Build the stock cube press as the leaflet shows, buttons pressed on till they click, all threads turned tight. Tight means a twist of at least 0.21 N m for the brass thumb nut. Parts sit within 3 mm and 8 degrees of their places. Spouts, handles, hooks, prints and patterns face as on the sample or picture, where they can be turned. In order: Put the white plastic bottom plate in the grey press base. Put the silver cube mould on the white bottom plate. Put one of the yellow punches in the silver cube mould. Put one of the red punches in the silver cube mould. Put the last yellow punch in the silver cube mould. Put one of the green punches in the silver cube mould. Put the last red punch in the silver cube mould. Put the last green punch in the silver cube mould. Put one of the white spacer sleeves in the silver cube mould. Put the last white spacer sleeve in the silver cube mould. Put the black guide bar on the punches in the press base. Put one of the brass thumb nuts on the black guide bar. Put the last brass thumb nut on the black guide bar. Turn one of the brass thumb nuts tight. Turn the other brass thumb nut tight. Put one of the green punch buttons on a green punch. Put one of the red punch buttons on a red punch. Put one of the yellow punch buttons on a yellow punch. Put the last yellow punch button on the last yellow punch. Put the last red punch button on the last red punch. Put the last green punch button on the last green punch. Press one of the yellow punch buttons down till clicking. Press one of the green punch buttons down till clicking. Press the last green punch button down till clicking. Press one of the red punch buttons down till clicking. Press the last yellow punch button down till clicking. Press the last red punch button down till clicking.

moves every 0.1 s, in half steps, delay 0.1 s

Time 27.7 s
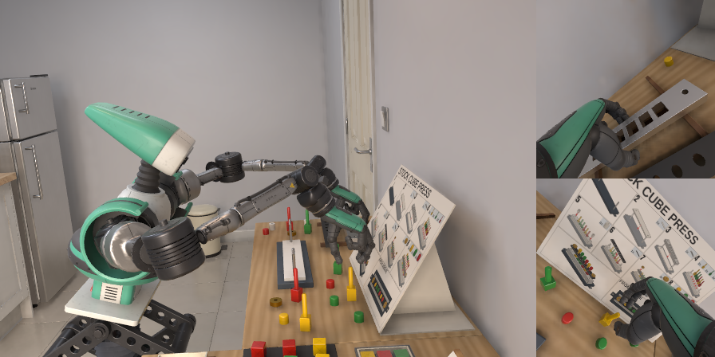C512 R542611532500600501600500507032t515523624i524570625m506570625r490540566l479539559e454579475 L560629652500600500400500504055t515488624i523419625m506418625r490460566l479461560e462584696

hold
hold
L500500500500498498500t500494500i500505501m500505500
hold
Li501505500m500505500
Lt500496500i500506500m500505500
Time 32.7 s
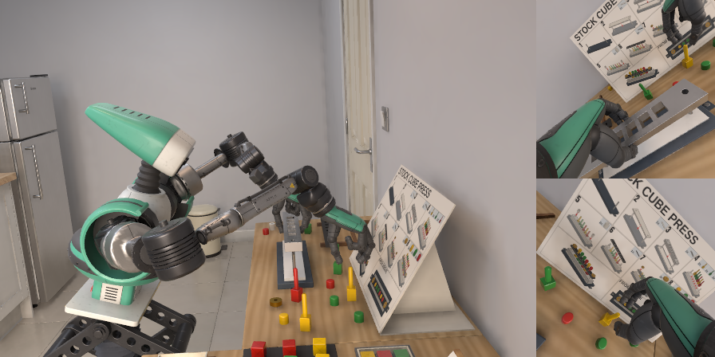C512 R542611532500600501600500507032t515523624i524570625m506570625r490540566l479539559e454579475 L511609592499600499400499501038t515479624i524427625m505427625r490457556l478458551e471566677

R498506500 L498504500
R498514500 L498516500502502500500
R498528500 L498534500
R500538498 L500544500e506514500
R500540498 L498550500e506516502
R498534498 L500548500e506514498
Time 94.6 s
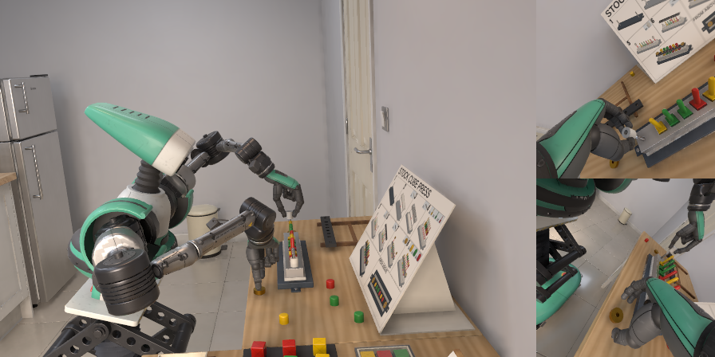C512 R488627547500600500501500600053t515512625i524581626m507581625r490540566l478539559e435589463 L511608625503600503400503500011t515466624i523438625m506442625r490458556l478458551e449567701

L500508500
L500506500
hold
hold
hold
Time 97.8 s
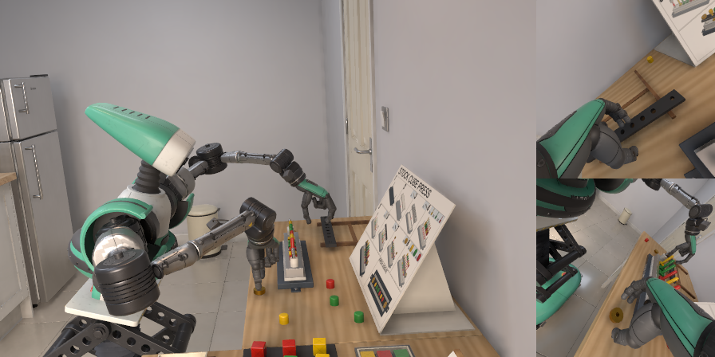C512 R488627547500600500501500600053t515512625i524581626m507581625r490540566l478539559e435589463 L538622651500600501400500503043t515482624i524424625m506424625r490460564l478461559e448577706

L518510507
L506508502
hold
hold
hold
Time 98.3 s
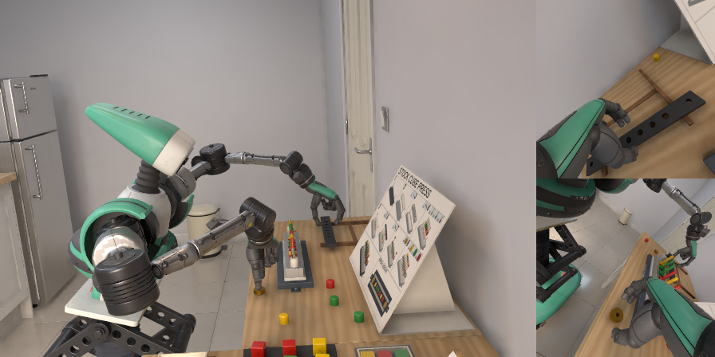C512 R488627547500600500501500600053t515512625i524581626m507581625r490540566l478539559e435589463 L541624652501600500400501503043t515482624i524424625m506424625r490460566l479461559e449577705

L498506498
L498516498
L500526500
L500530500
L500524500
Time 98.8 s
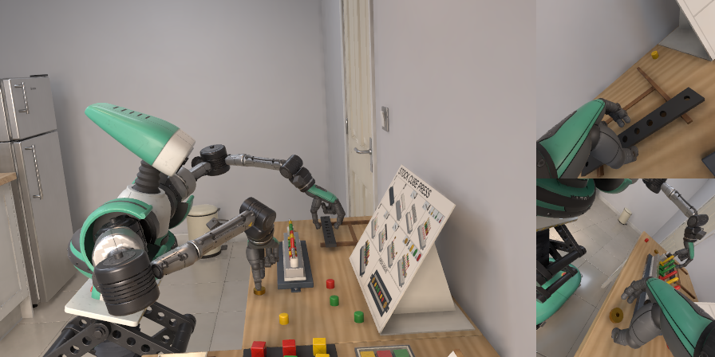C512 R488627547500600500501500600053t515512625i524581626m507581625r490540566l478539559e435589463 L541629652501600500400501503043t515482624i524424625m506424625r490460566l479461559e449579705

L498514500
L500506500
hold
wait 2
L500496502t500495500i500504500m500505500
L500496502500498500500
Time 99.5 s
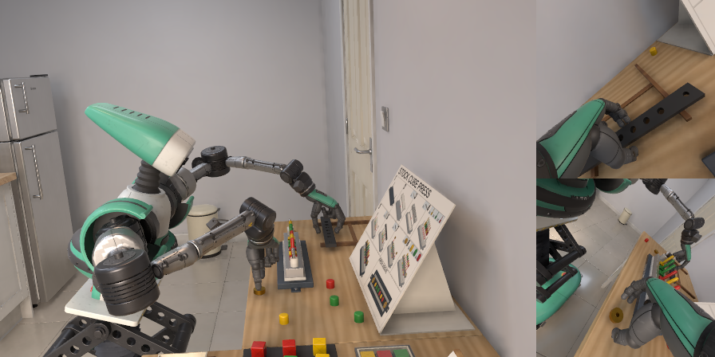C512 R488627547500600500501500600053t515512625i524581626m507581625r490540566l478539559e435589463 L541631652501600500400501503043t515482624i524424625m506424625r490460566l479461559e449579705

L500496502500500500500t500495500i500504500m500505500
Lt500496500i500504500m500505500
Lt500496500i500504500m500505500
Lt500496500i500504500m500505500
Lt500501500i500504500m500499500
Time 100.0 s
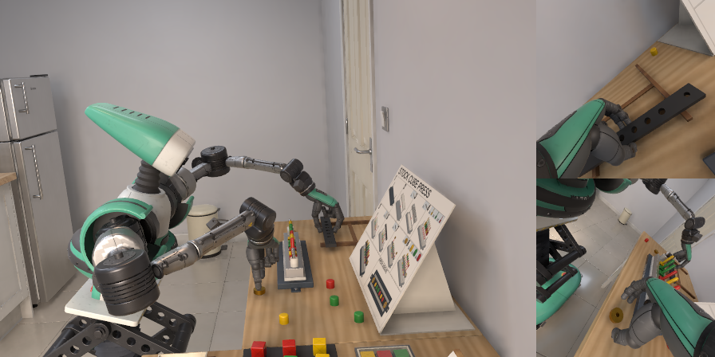C512 R488627547500600500501500600053t515512625i524581626m507581625r490540566l478539559e435589463 L542631652501600500400501503029t515476625i524431625m506432626r490460566l479461559e449579705

Lt500494499i500502500m500503499
L498492500t501483496i499506499m500508497r500500498l500500498
L498482498t503473491i499511497m500513495r500500497
L493462486t503471490i498513496m500514494l501500497
L485448471i498515495m499516494r500500497e502476492
L472442445r500500497l501500498e509470486
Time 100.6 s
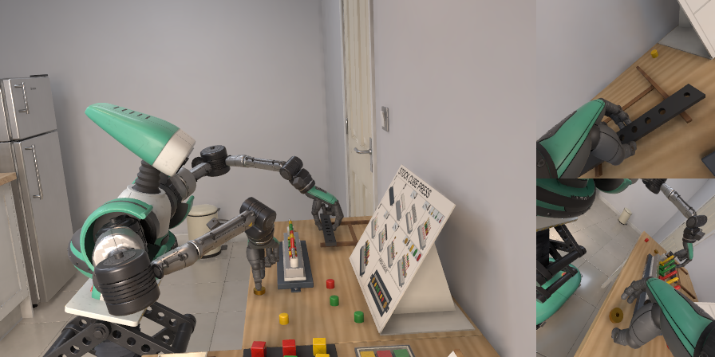C512 R488627547500600500501500600053t515512625i524581626m507581625r490540566l478539559e435589463 L541626651501600500400501503026t515473624i524432625m507432625r490460563l479461557e449577705

L461448426500498500500l500500498e515468481
L455454414i499514496m500515494r500500497l500500498e519466477
L455456412
L453456410r500499497l500499498
L453458412
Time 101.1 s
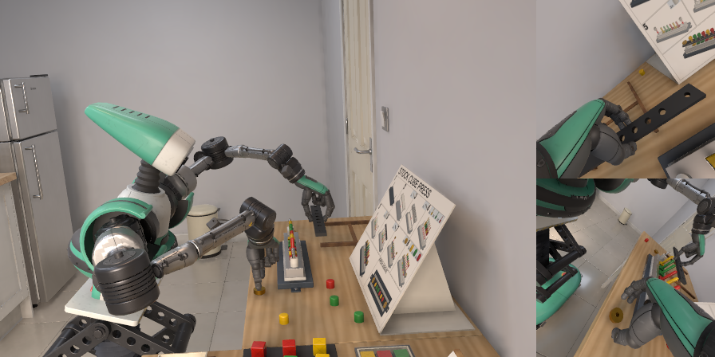C512 R488627547500600500501500600053t515512625i524581626m507581625r490540566l478539559e435589463 L531613631501600500400501502026t515474624i524433625m507433625r490460559l479460554e454569699

L453456412500498500500e526454453
L455456412t503471490i498513496r500499499l500499498e524450449
L453456410
L453456410500498502500
L455460414r499499499
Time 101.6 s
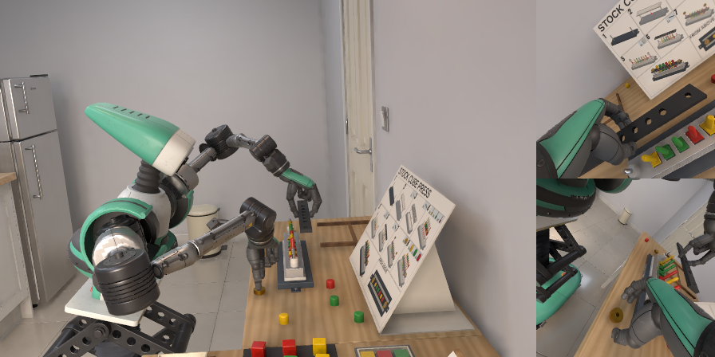C512 R488627547500600500501500600053t515512625i524581626m507581625r490540566l478539559e435589463 L519603608501600500400501501026t515474624i524433625m507433625r490458557l478459551e460557686

L459466420e516460439
L468496439
L479526461
L491538484
L496532496
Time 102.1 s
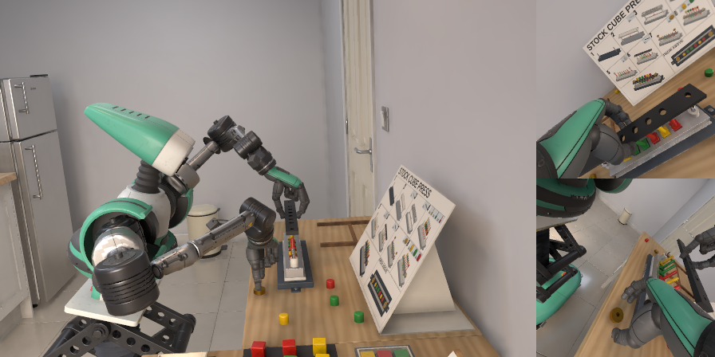C512 R488627547500600500501500600053t515512625i524581626m507581625r490540566l478539559e435589463 L511601592501600501400501500026t515474624i524433625m507433625r490458556l478459551e464553676

L500520500
L500510500
hold
L498500500500498500500
hold
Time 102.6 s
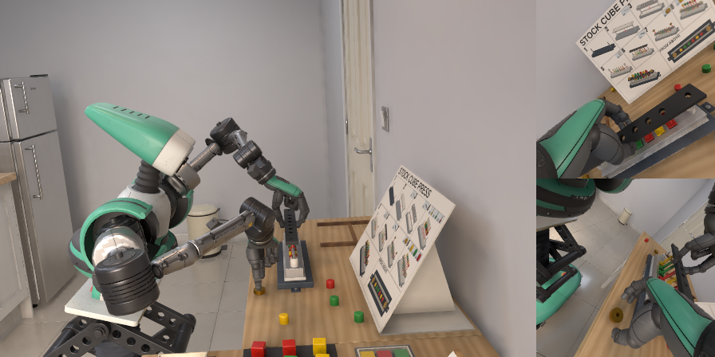C512 R488627547500600500501500600053t515512625i524581626m507581625r490540566l478539559e435589463 L511605592501600500400501500026t515474624i524433625m507433625r490458556l478459551e465554676

hold
L502500502
L502502502
L502506504498500502500
L502508502
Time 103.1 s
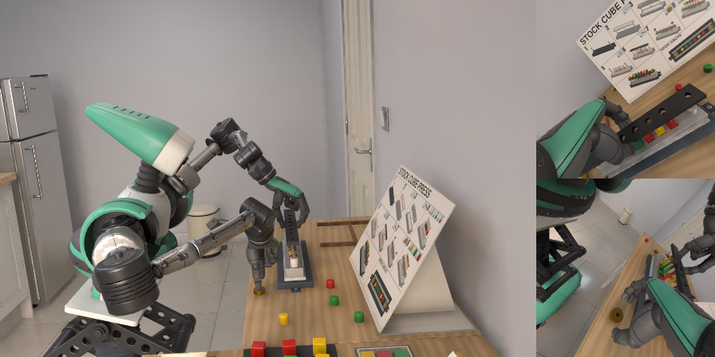C512 R488627547500600500501500600053t515512625i524581626m507581625r490540566l478539559e435589463 L511606593500600500400500500026t515474624i524433625m507433625r490458556l478459551e465554676

L502510502
L500512500
L498514500
L498514500
L500510500e498496498
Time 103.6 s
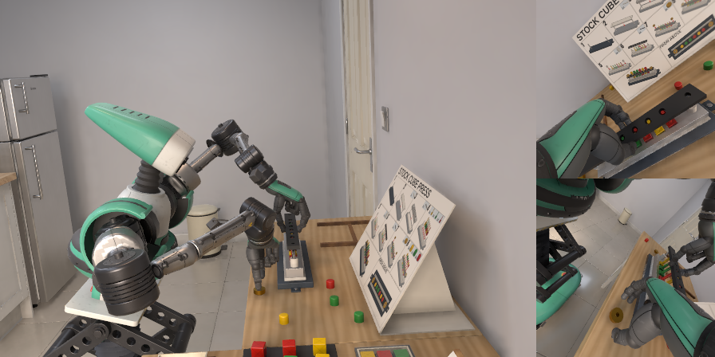C512 R488627547500600500501500600053t515512625i524581626m507581625r490540566l478539559e435589463 L511610593500600499400500500026t515474624i524433625m507433625r490458556l478459551e466556676

L500506500
hold
hold
hold
R500506500 L500504500
R500516500 L498508500
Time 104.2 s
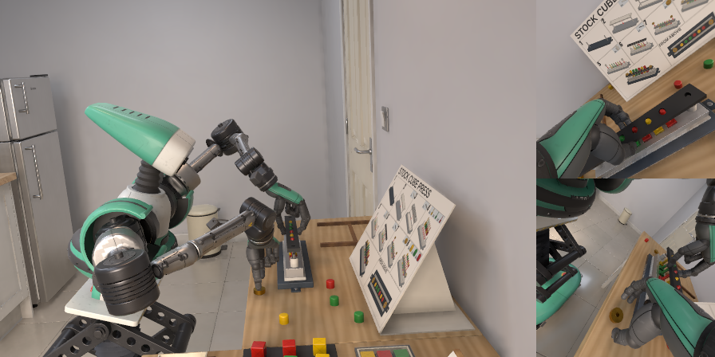C512 R488627547500600500501500600053t515512625i524581626m507581625r490540566l478539559e435589463 L512611593500600499400500500026t515474624i524433625m507433625r490458556l478459551e466555676

R500526500 L498516500
R498528500 L498520500
R498522500 L500520500
R500514500 L500516500
L500512500
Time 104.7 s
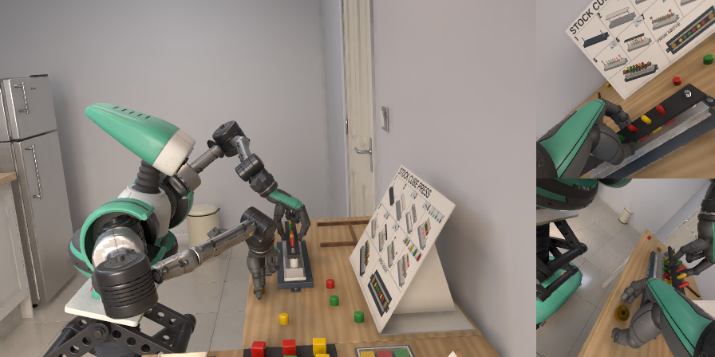C512 R488633547500600500501500600053t515512625i524581626m507581625r490540566l478539559e434590463 L511615593500600499400500500026t515474624i524433625m507433625r490458556l478459551e467557676

hold
L498504500t504471490m498514495r500499500
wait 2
Rt500503500i500497500m499497500 Lt503478493i498510497m500511496
Rt500505500i500495500m499495500 L500502502t501492498i500503499m500504499
Ri500495500m500495500 L500500502t500501500i500499500m500499500
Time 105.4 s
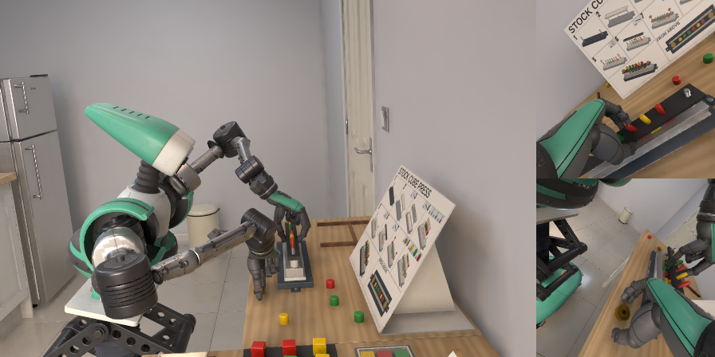C512 R488633547500600500501500600051t515514625i524579626m506580625r490540566l478539559e434590463 L511616593500600499400500500026t515474624i524433625m506433625r490457556l478459551e467557676

Rt500505500i500494500m500495500 L498496500t500501500i500499500m500499500
Rt500504500i500494500m500495500 L498486500500498500500t500501500i500498500m500498500
Rt500504500i500494500m500495500 L500472504500494500500t500502500i500498500m500498500
R498500500t500504500i500494500m500495500 L501460522500484500500t500505500i500495500m500495500r500501501l500501501
Rt500505500i500494500m500495500 L500458546500472500500t500510500i500490500m500490500r500501502l501502503
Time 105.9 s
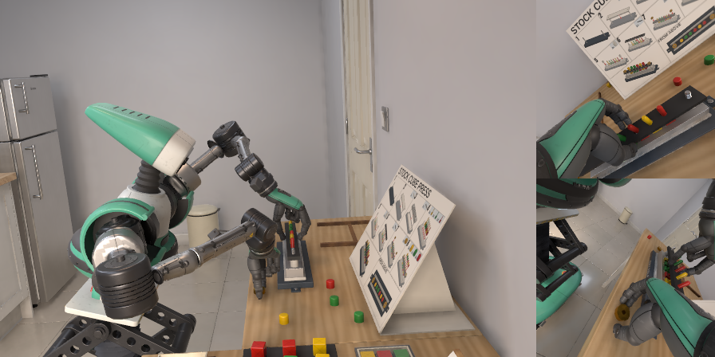C512 R488633547500600500501500600035t515520625i524570626m506572625r490540566l478539559e434590463 L511612593500600499400500497033t515477624i524430625m506430626r490457556l478459551e466556677

Rt500505500i500494500m500495500 L501470578500464500500t500510500i500490500m500490500r500503504l501502505e467490537
Rt500505500i500493500m500495500 L502490602500462500500t500506500r500502506e460500553
Rt500506500i499493500m500495500 L504500614502460500500r500500504
Rt500501499i499498499m500495500 L502502616502458500500r500500504l500500502
Rt500501499m500498500 L502504616502458500500r500500502
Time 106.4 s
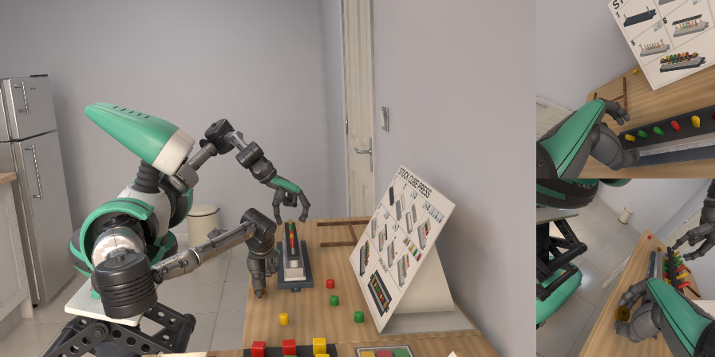C512 R488633547500600500501500600024t515525625i524563627m506564626r490540566l478539559e434590463 L512608616500600499406500465053t515487625i524419625m506419626r490459563l479461556e457557689

R500500500t501508498i499494498m500499499r500500499 L504504616502458500500r500500502l500500502e456526554
R500492500500498500500t501513498i499492499m500498499r500500497l501501498 L504502616502460500500r500500502e454524548
R500478500500496500500 L502502614502460500500l501500502e458528544
R502450502500488500500t501511498m500497499r500500497l501500497 L502508608502458500500e465530539
R508426506500478500500m500496498r500500497l500500498 L500522598502458500500e473528529
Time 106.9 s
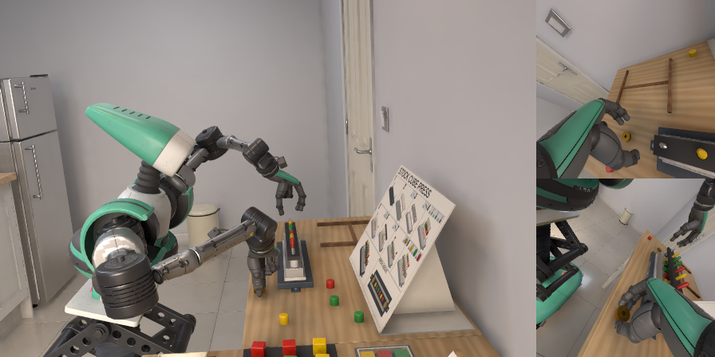C512 R488630547500600500499500600022t514526625i524563627m506564626r490540564l479540558e435589463 L512609645501600499424500435054t515488625i524419625m506419626r490460566l479461559e446564702

R529418517500468500500t501511497i499492497r500500497l500500498 L501550568502458500500
R555420528500464500500t502512497i499491497m500495498r500500497l500500498 L503574536502462500500
R571430539500462500500t502514497r500500497l501501498 L502576512502472500500
R578434541500464500500l501501498 L502558502502482500500
R573448541500464500500r500501498l500501498 L500532500
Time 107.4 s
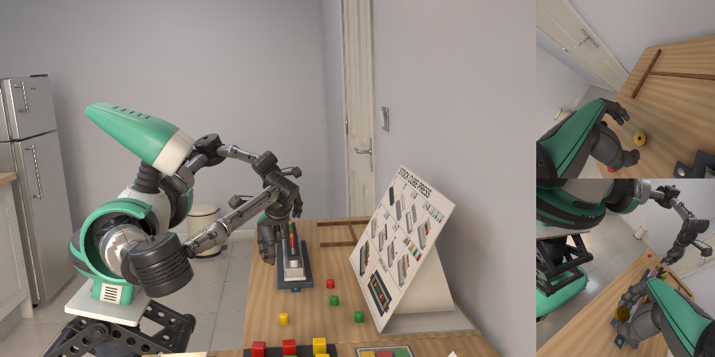C512 R500611553500600500470500595022t514526625i524562626m506563625r490540559l479540554e457582476 L513623657501600500448500415054t515488625i524419625m506419626r490460566l479461559e448570703

R561466534500468500500r500501498l500500498 L498516500
R539492522500476498500
R518510509500486498500r499501499l500501499
R504516500
R500510500
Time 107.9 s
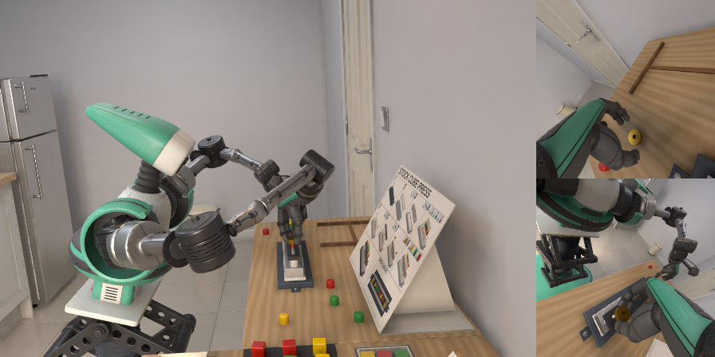C512 R511607560500600500450500587022t514526625i524562626m506563625r490541557l478541552e467581487 L513626657501600500450500413054t515488625i524419625m506419626r490460566l479461559e448570703

Rr500502499
hold
hold
L500500500
L500502500t500497500i500503500m500503500
R498500500498500502500 L500512500t500495500i500505500m500505500
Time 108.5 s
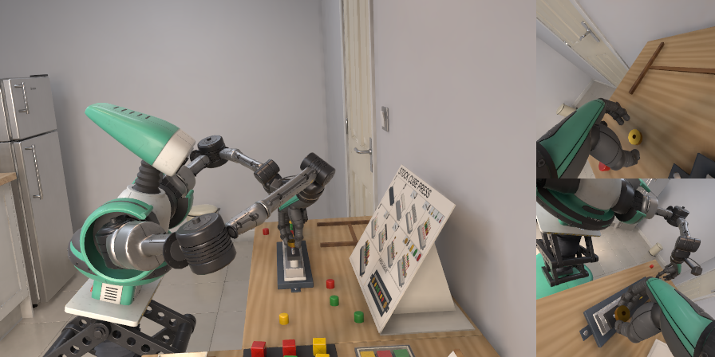C512 R511608560500600500451500587022t514526625i524562626m506563625r490543556l478542551e467581486 L513627657501600500450500413053t515487625i524420625m506419626r490460566l479461559e448570703

R498500500496500504500 L500522500500498500500i500505500m500506500
R500502502494500504500 L498526500t500496500i500505500m500506500e504502498
R500504502496500504500e504492506 L498526500t500496500i500505500m500506500e504504500
R498508502 L498518500t500496500i500505500m500506500e502502500
R498508500t503514496l500500499 L500510500t500496500i500505500m500506500
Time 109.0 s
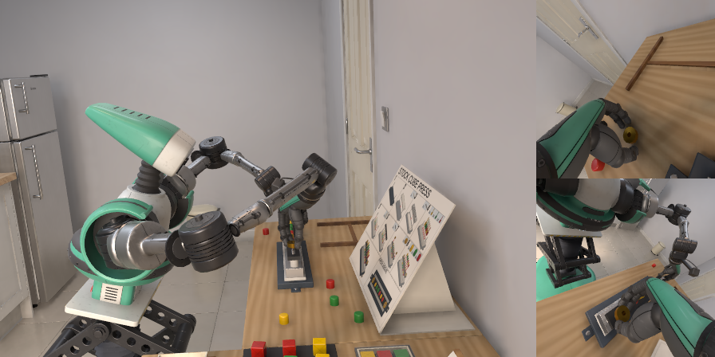C512 R511609560498600497451501587022t514526625i524562626m506563625r490543556l478542551e468580488 L513632657501600500451500413037t515480625i524428625m506429626r490460566l479461559e449571703

R498508500 L500504500t500495500i500505500m500506500
R500504500 Lt500495500i500505500m500506500
R500502500498500500500 Lt500494500i500505500m500506500
Lt500494499i500505500m500506499
Lt500493499i500505500m500503499
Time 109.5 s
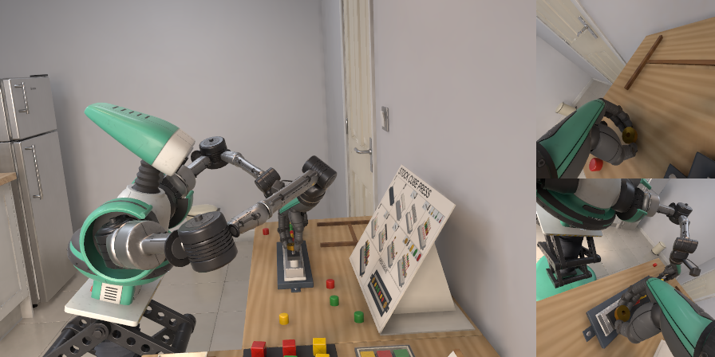C512 R510610560497600496451502587022t515526624i525563626m506563625r490543556l478542551e468581488 L513633657501600500451500413025t515476625i524436625m506437626r490460566l479461559e449571703

Lt500498499i500505500m500500499
Lt500494499i499501500m500503499
Lt501490498i499502499m500505498r500500498l500500498
L500494500t501485497i499504498m500507498r500500497
L498482498500496500500l501500497
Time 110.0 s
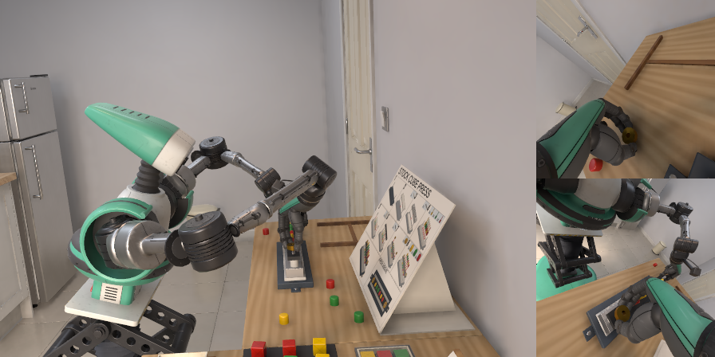C512 R510610560497600496451502587022t515526624i525563626m506563625r490543556l478542551e468581488 L513633657501600500451500413023t515475625i524437625m506438625r490460564l479461558e449571703

L498460490500486500500t501487497i499506498r500500497
L499442476500476500500m500508497r500500497l501499497
L498436452500468500500e538454451
L497438434500462500500r500500497l500500498e549446432
L497440424500460500500l500500498e545434416
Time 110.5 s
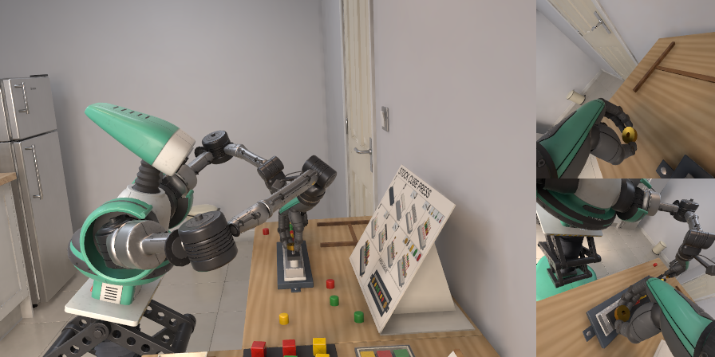C512 R510610560497600496451502587022t515526624i525563626m506563625r490543556l478542551e468581488 L512620649501600500471500404022t515474625i524437625m507438626r490460560l479460554e456563694

L497440420500460500500r500499497l500500498e537436411
L495442422500460500500e526434407
L495444422500462500500e521446409
L495456430500464500500r500499498l500499499e515456417
L496476442500466500500e511470428
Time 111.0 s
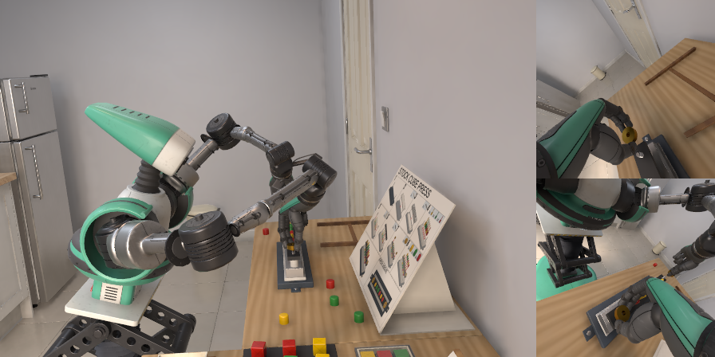C512 R510610560497600496451502587022t515526624i525563626m506563625r490543556l478542551e468581488 L511606629501600500505500400022t515474625i524437625m507438626r490459557l479460552e463548671

L497498466498474500500e508484454
L499512486498486500500r499499499l500499499
L500514500498494500500
L500510502
hold
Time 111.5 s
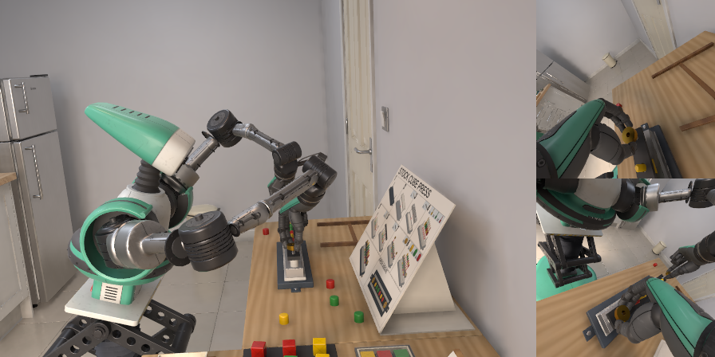C512 R510610560497600496451502587022t515527624i525563626m506564625r490543556l478542551e468581488 L511607624501600500518499402022t515474625i524437625m507438626r490458556l478458551e465547665

hold
hold
R500500500 L498500500
R500504500502500502500 L498502502500500502500
R500508500t503513497i498490497 L498504502
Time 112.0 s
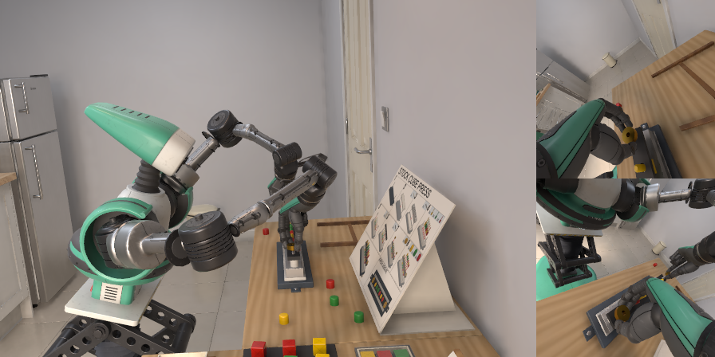C512 R510611560497600497451501587022t515527624i525563626m506564625r490543556l478542551e468581488 L511608624501600499517499402022t515474625i524437625m507438626r490458556l478458551e465547665

R500508500502500504500 L498506502500500502500
R500506500 L498508500
R500504500500500502500 L500508500
L500506500
hold
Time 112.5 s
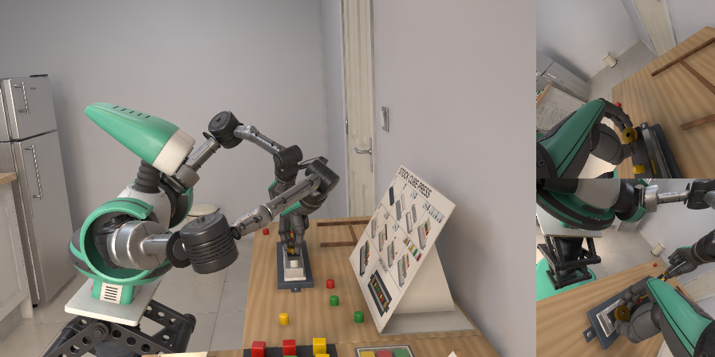C512 R511612560495600498451500587022t515526624i524563626m506563625r490543556l478542551e469582488 L511610625500600499518499402022t515474625i524437625m507438626r490458556l478458551e465547665

L500502500
L500500500
hold
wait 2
L498502500502500500500
L498504500
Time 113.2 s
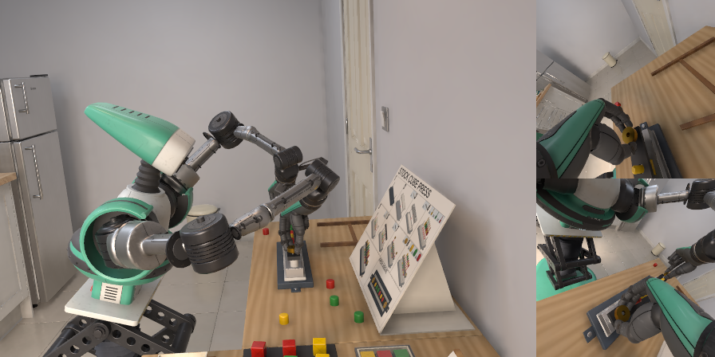C512 R511612560495600497451500587022t515526624i524563626m506563625r490543556l478542551e469582488 L511610625500600499518499402022t515474625i524437625m507438626r490458556l478458551e466548665

L498506498502500502500
L500506498
hold
L500502500
hold
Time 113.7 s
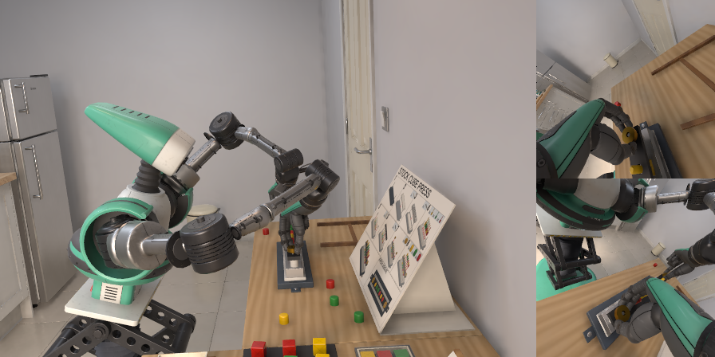C512 R511612560495600497451500587022t515526624i524563626m506563625r490543556l478542551e469582488 L511612625499600501518501402022t515474625i524437625m507438626r490458556l478458551e466548665

hold
R498500498502516494500t502517495i498488496m499493497 L500500498498516498500t502483496i499507498m499510496r500499500
R498500496504534490500t502519495 L500500498498536498500t502482495i499508498
R498498496502560490500 L500500498498566498500e479492531
R500498498500580496500 L502500498500592498500
R500500498500592498500e440486450 L502500498500606498500
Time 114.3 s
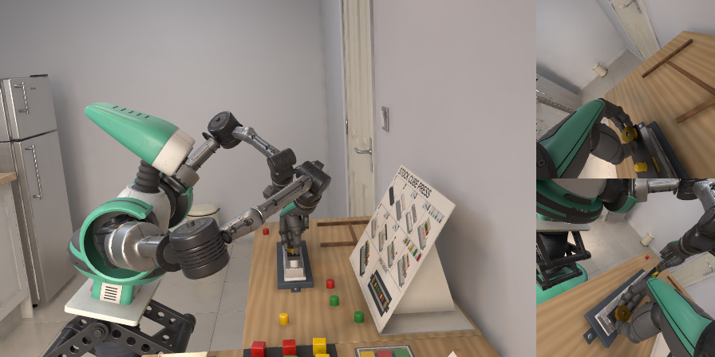C512 R511612560500600499478501597021t514527624i525562626m506563625r490543556l478542551e461582479 L511612625500600500485500401021t516473624i525437625m506438626r490457556l478458551e462547671

R500500498500594498500 L500500498500610500500
R500500498500594498500 L500500498498610500500e464546593
R500500498502594500500 L500500496498610500500t500483495i498509497e466572603
R500500498502594500500 L500500496498608500500
R498500498500594500500 L498500498500608500500
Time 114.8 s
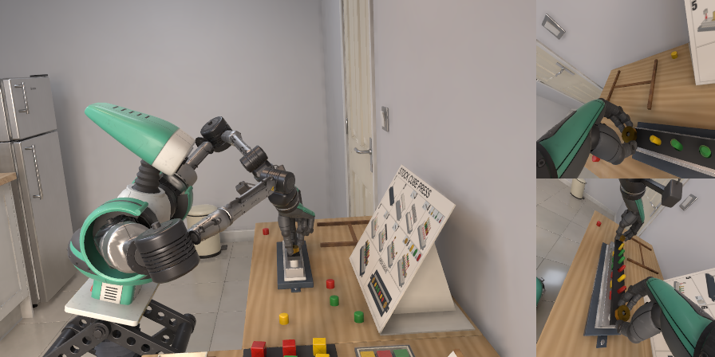C512 R511612560500600500556500583021t514527624i525562626m506563625r490543556l478542551e449578472 L511612625500600500411500455021t516473624i524437625m506437626r490457556l478458551e453559694

R498500498498594498500 L498500498500610500500
R498500498500594500500t505518495i497487496e513460523 L496500498500610500500
R498500500500594500500 L496500498498610500500
R498500498500594500500 L496500498498610502500t500484496m500511495
R498500500498592500500 L496500500498610502500e494530512
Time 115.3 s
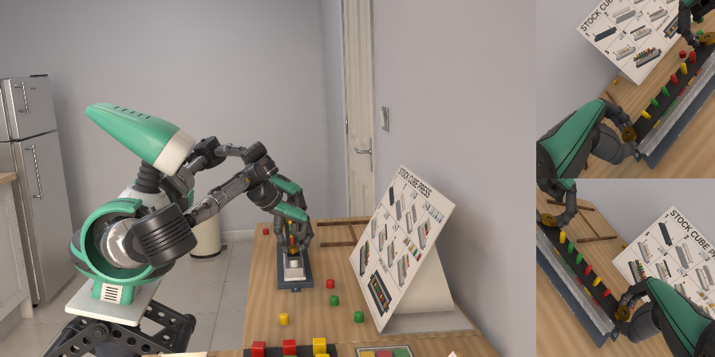C512 R511612560500600501599500516021t515527624i525563626m506563625r490543556l478542551e453569478 L511612625501600501412501547021t516473624i524437625m506437626r490457556l478458551e443575707

R498500500498592500500e547450570 L496500500498610502500
R498500500498594500500 L496500500498610502500
R498500500500594500500 L498500500500610502500
R498500500500592502500e533454583 L498500502500610502500e563502462
R498500500500592502500e517440587 L498500502500610504500
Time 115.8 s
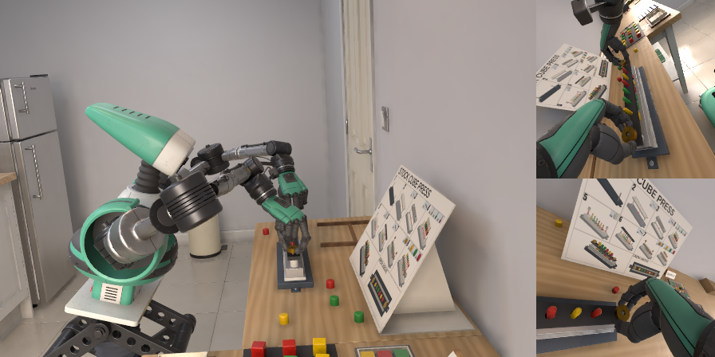C512 R511612560501600501580500439021t515527624i524563626m505563625r490543556l478542551e464558496 L511612624502600501488499599021t516473624i524437625m506437626r490457556l478458551e452578703

R498500502498594500500e507438588 L498500502500610504500
R500500502498594500500e507454584 L498500502500612504500
R500500502500592500500t502518495i497486495e503462580 L498500502500612502500
R500500500500590500500e505478566 L498500502502610502500e561490424
R500500500500584500500e506488556 L498500502502602502500
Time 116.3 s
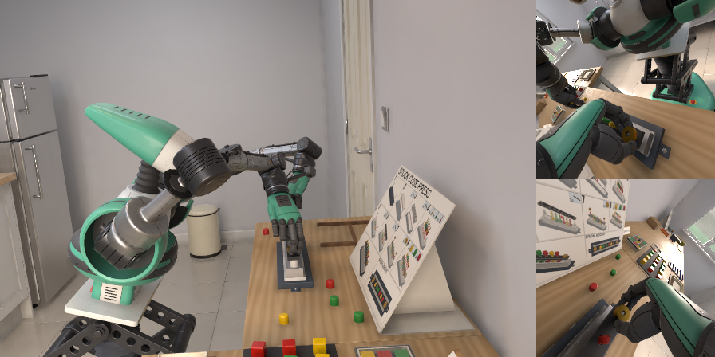C512 R511612560501600500510500401021t515527624i524563626m505562624r490543556l478542551e465547516 L511612624502600499575499566021t516473624i524437625m506437626r490457556l478458551e469576687

R500500502500578502500e506494546 L500500502502594502500e539484433
R500498502500558500500 L500500502502570502500e522474451
R500498502500530500500 L500500502502536500500
hold
hold
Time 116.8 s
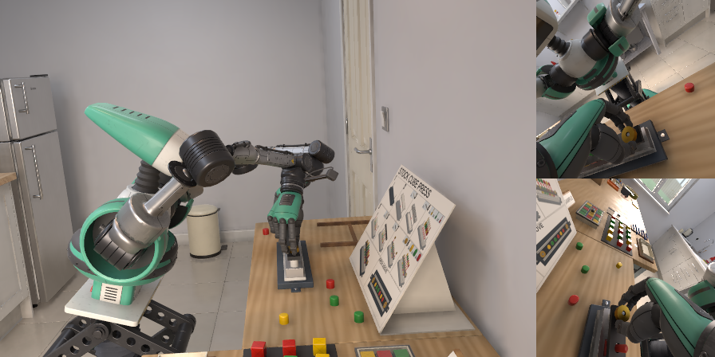C512 R511612560500600500462500408021t514527624i524563626m505563625r490543556l478542551e467546523 L511612624501600500599499513021t515473624i524437625m506437625r490457556l478458551e474573677

R500500502500496500500t502514497i498490497m500495498 L502500502500496500500t500488497i498507498m500509497
R500500502500492500500t501505499i500497499m500498499 L502500502500492500500t500496499i499502499m500503499
R500498502500486500500t500499500i500501500m500501500 L502500502500484500500t500501500i500499500m500499500
R500498502500474500500t500499500i500501500m500501500 L500498502500472500500t500501500i500499500
R500498500502444500500t499498500i499501500m500502500e483486479 L500498502500444500500t501502500i500499500m500499500e479496533
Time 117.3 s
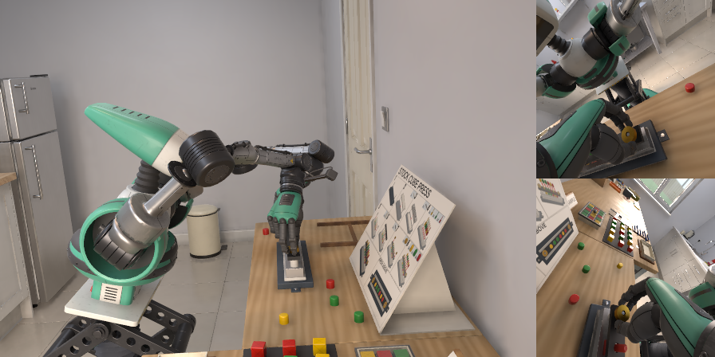C512 R511612560500600500469500405024t515526625i524565626m505564625r490543556l478542551e466546522 L511612624501600500598499520024t515474624i524435625m506435626r490457556l478458551e474573679

R500496500502414500500t500498500i500501500m500502500 L500496500500416500500t501503500i500498500m500499500
R498494500500396500500t500495500i500506499m500505500r500499501l500499501 L500494500500400500500t500505500i500495500m500494499r500501501l500501501e452498564
R498494500500392500500t500498500m501506500r500499502l501497503 L498494500498398500500t500502500i500495500m500494499r500500503l501503503
R500496500500392500500m501504500r500498506l500499504e475516415 L498494500498396500500i499497500m500496499r500501504l500501504e435500570
R500498500500392500500i500501500r500499504l501499503e484542399 L498496500498396500500t500499500r500503505l500501503
